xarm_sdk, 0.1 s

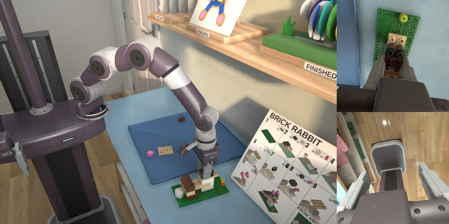R 336 -97 260, 0 0 -100, 0 -100 0, 94. L 430 477 90, 0 0 -100, 99 -13 0, 31. Base. Camera 974 114 742, -78 34 -52, 43 90 -5
right.set_servo_cartesian([336.0, -97.5, 260.0, 180.0, 0.1, 0.0])
right.set_gripper_position(850)
left.set_servo_cartesian([429.8, 477.4, 89.9, -180.0, 0.2, 82.8])
left.set_gripper_position(276)
base.move(0.0, 0.0, 0.0)

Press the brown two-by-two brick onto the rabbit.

right.set_servo_cartesian([335.9, -97.7, 259.9, 180.0, 0.1, 0.0])
left.set_servo_cartesian([428.4, 476.3, 79.2, -180.1, 0.7, 82.8])
left.set_gripper_position(0)
base.move(0.0, -0.1, 0.0)
